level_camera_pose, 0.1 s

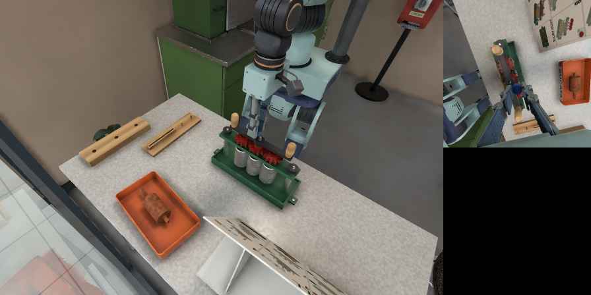R 105 433 464, -1 100 -2, -63 -2 -77, 23. Base. Camera 671, 2 75 67, 100 -2 0
R526608366499600498437498423023 B500500500

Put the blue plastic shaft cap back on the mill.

R531610369500600499437499423000
